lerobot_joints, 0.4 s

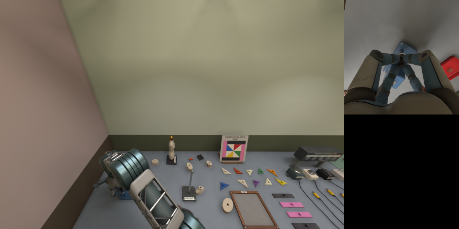R joints -66 7 49 83 0 48 65, 366 544 100, 0 0 -100, 99 -10 0, 19, tips 0 -18 156, 19 0 157, 0 19 156, -18 0 157. Torso joints 573. Base. Camera 29 175 868, 85 11 -51, 13 -99 0
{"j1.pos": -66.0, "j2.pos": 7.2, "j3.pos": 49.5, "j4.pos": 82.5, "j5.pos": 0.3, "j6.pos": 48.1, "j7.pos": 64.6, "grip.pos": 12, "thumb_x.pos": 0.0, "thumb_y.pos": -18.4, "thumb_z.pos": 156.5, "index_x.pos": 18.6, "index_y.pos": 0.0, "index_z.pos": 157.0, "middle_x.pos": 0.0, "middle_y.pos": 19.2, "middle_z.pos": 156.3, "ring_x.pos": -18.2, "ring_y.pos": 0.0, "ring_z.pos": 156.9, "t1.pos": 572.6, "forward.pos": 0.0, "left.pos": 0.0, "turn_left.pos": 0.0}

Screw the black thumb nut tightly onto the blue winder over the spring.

{"j1.pos": -74.5, "j2.pos": 18.8, "j3.pos": 50.7, "j4.pos": 80.6, "j5.pos": -0.1, "j6.pos": 48.6, "j7.pos": 111.8, "grip.pos": 2, "thumb_x.pos": 0.0, "thumb_y.pos": -15.9, "thumb_z.pos": 155.6, "index_x.pos": 13.5, "index_y.pos": 0.0, "index_z.pos": 154.9, "middle_x.pos": 1.0, "middle_y.pos": 15.8, "middle_z.pos": 154.7, "ring_x.pos": -12.6, "ring_y.pos": 0.0, "ring_z.pos": 154.9, "t1.pos": 573.1, "forward.pos": 0.0, "left.pos": 0.0, "turn_left.pos": 0.0}
